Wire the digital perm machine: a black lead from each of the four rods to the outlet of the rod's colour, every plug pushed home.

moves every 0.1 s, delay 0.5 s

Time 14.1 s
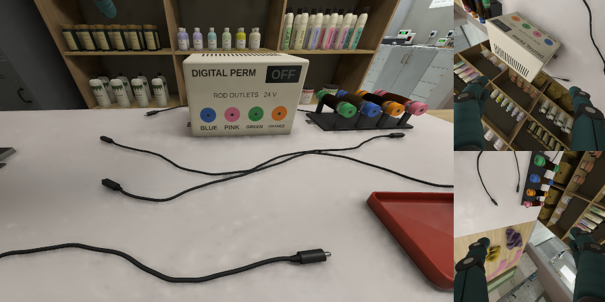C536 R598479297528570566464444574126t500425646i512574647m488574647e621422196 L479482320527571565421555473126t500575645i512426647m488426647e390460287 E511535

L475529508476491508500t500493500i500511500m500511500
L470536508478489506500t500494500i500511500m500511500
L466540507484488503500t500495500i500511500m500511500
L465540506492488501500t500494499i500511497m500511497
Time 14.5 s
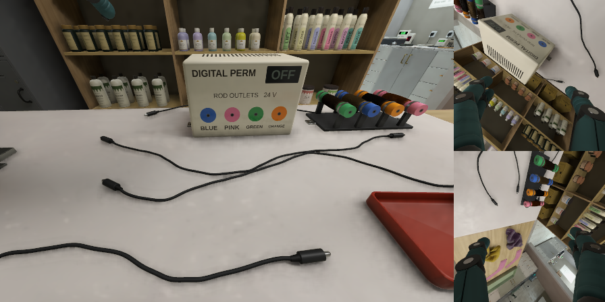C536 R598479297528570566464444574126t500425646i512574647m488574647e621422197 L477483320524576560420551468119t500569646i512433647m488433647e391459287 E511535

L464541504497487500500t500493500i500511493m500511493
L465541503499487499500t500492500i500512487m500512487
L465541502500488499500t500491498i500511487m500511487
L466540502499488500500t500491494i500504493m500504493
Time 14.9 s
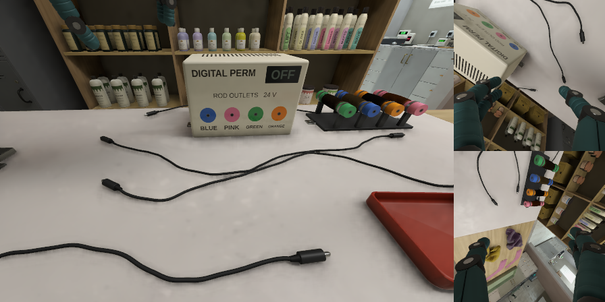C536 R598479297528570566464444574126t500425646i512574647m488574647e621422197 L465498323508595530423525441091t500557646i512448647m488448647e391462287 E511535

L469536501496488501500t500491491i500503496m500503496
L475532501493488502500t500490487
L481527501490490503500t500490493i500501499m500501499
L487522501487492503500t500492501i500506498m500506498
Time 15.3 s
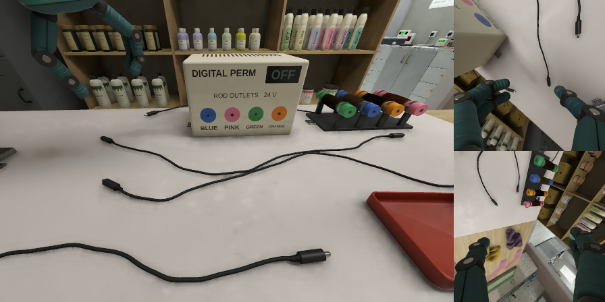C536 R598479297528570566464444574126t500425646i512574647m488574647e621422197 L450516326504596526436522426067t500549646i512464637m488464637e381467280 E511535

L494516501488495503500t500502502i500500499m500500499
L498511501492497502500t500501496i500499500m500499500
L500506500t500498496i500502499m500502499
L500503500499500500500t500501497i500499500m500499500
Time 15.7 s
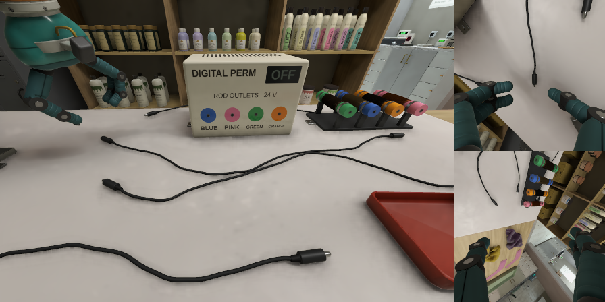C536 R598479297528570566464444574126t500425646i512574647m488574647e621422197 L438529326499598521448517416051t500537636i512469631m488469631e376471274 E511535

Lt500500498
Li500498501m500498501
L501500500
hold
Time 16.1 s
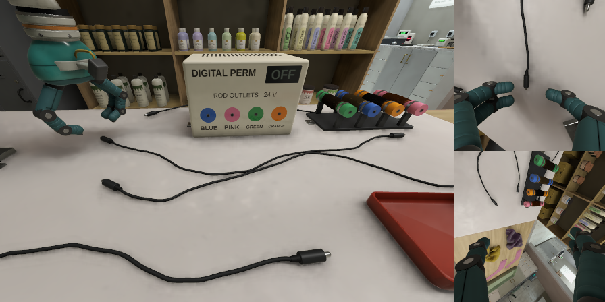C536 R598479297528570566464444574126t500425646i512574647m488574647e621422197 L435537326494600504456501410045t500533632i512470630m488470630e379476277 E511535

hold
hold
L502507501t500493500i500505500m500505500
L504514502500501500500
L504519501i500505500m500505500e505507503
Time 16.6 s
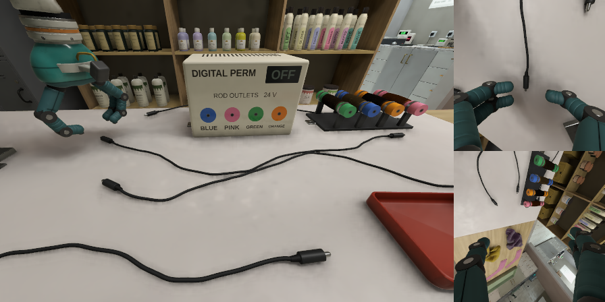C536 R598479297528570566464444574126t500425646i512574647m488574647e621422197 L435538326494600503455500411045t500532630i512470631m488470631e380476277 E511535

L504519501t500497500i500505500m500505500e504506503
L502516501i500505500m500505500
L501512500t500498500i500505500m500505500
L500506500t500498500i500505500m500505500
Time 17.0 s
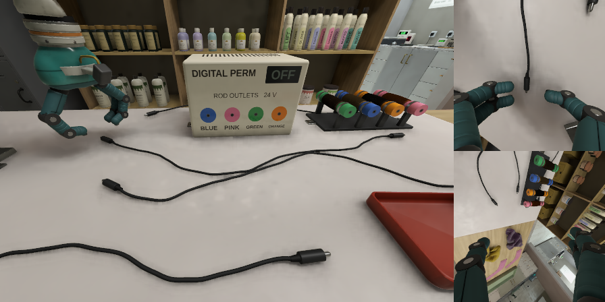C536 R598479297528570566464444574126t500425646i512574647m488574647e621422197 L436540327494600503455500411040t500529630i512472631m488472631e380477278 E511535

Lt500497500i500505500m500505500
Lt500496499i500505500m500505500
Lt500496500i500504501m500505500
L500502500t500496500i500504501m500505500
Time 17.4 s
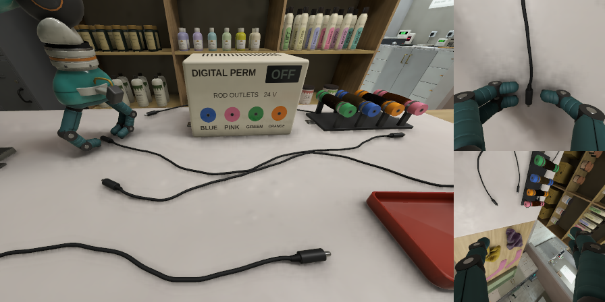C536 R598479297528570566464444574126t500425646i512574647m488574647e621422197 L437547327494600503455500411030t500525630i512477631m488478631e382480279 E511535

Lt500496500i500504501m500505500
Lt500496500i500504501m500505500
Lt500496500i500504501m500505500
Lt500496500i500504501m500505500
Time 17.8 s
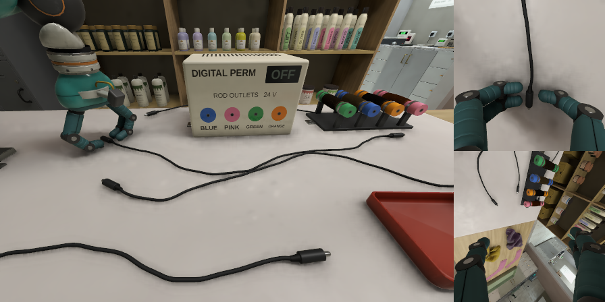C536 R598479297528570566464444574126t500425646i512574647m488574647e621422197 L437548327494600503455500411022t500522630i512483630m488483631e382481279 E511535

Lt500499500i500504501m500505500
Lt500501500i500504501m500500499
Lt500497498i500501499m500503498
L499501499t500490495i500506497m500508495
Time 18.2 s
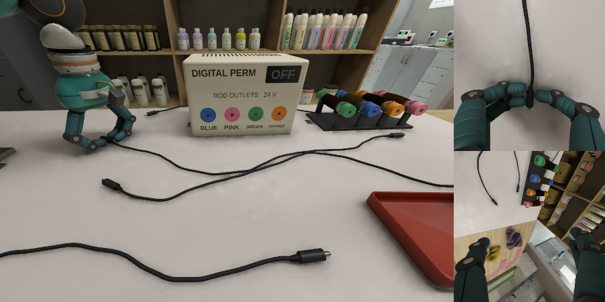C536 R598479297528570566464444574126t500425646i512574647m488574647e621422197 L437548327494600503455500411010t500516629i512488630m488489631e382481279 E511535

L499499499t500485491i500509494m500513493
L499495499t500484490i500511494m500513492
R500500500 L500487500
L499480499i500511494m500513492
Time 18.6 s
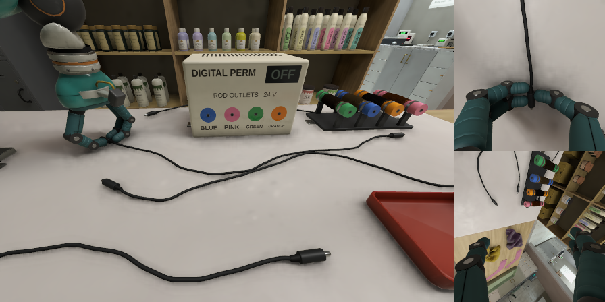C536 R598479297528570566464444574126t500425646i512574647m488574647e621422197 L437548327494600504455501411006t500515630i512492630m488491631e382481279 E511535

L496474496501500500500m500514492
L493470493503499500500
L489466488504498499500
L485463484505498499500
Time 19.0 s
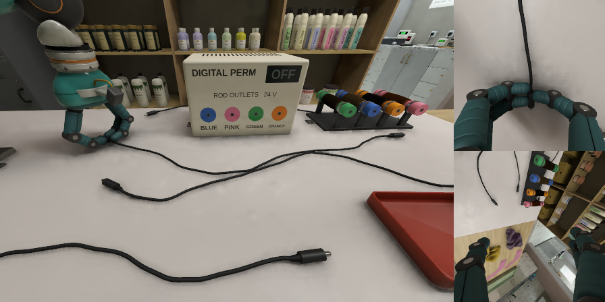C536 R598479297528570566464444574126t500425646i512574647m488574647e621422197 L437547327494600503455500411003t500512629i512493629m488492630e382480278 E511535

L482459480506498499500
L482456478506497500500
L482455477506497500500
L482455477507497500500
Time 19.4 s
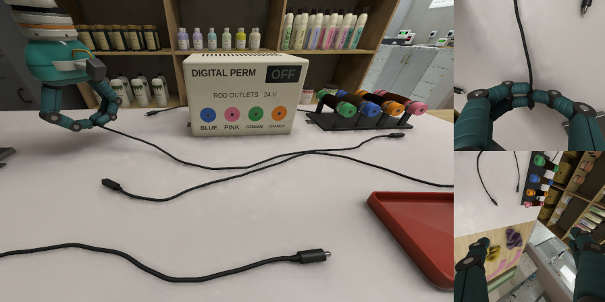C536 R598479297528570566464444574126t500425646i512574647m488574647e621422197 L435535325494600506455503411003t500512629i512493629m488492630e379474276 E511535

L482454476507497500500
L484455476506497500500
L485456476506497500500
L485458476506497501500
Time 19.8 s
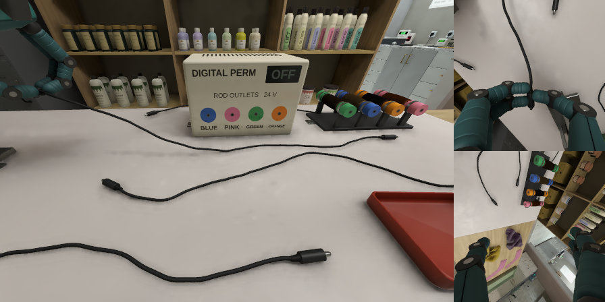C536 R598479297528570566464444574126t500425646i512574647m488574647e621422197 L427517316494599516459512410003t500512629i512493629m488492631e370461265 E511535

L488463479505498501500
L491471484503498500500e503483466
L493481489502499500500
L496489494
